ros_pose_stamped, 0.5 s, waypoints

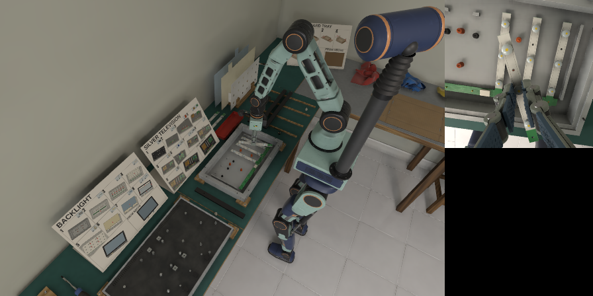R 359 30 108, -2 2 -100, 40 -91 -2, 13. Base. Camera -35 966 1226, 34 -55 -76, -84 -54 0
pose: {position: {x: 0.3585, y: 0.0299, z: 0.1083}, orientation: {x: -0.978, y: -0.206, z: 0.007, w: 0.011}}
gripper: {position: 0.0126}
base: {forward: 0.0000, left: 0.0000, turn_left: 0.000}

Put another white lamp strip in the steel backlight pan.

pose: {position: {x: 0.3896, y: 0.1301, z: 0.0603}, orientation: {x: -1.000, y: -0.001, z: -0.001, w: 0.005}}
gripper: {position: 0.0001}
base: {forward: 0.0001, left: -0.0002, turn_left: 0.000}
